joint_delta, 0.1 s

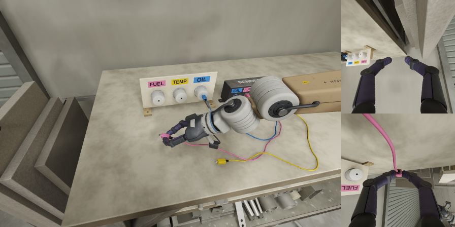R joints 100 42 -111 119 -25 -16 13, 449 -80 92, 44 62 -65, -82 57 0, 9, tips 0 -12 145, 0 14 146. L joints 109 81 -85 125 -62 -5 26, 456 362 209, 71 -27 -65, 35 94 -1, 29, tips 0 23 146, 0 -22 147. Torso joints 542. Base. Head -11 40. Camera 102 -16 486, 75 -15 -65, -20 -98 0

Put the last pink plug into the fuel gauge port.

R502450515464462437595491t500515493i500475487 L500500500501500500500501t500500500i500500499 B500500500
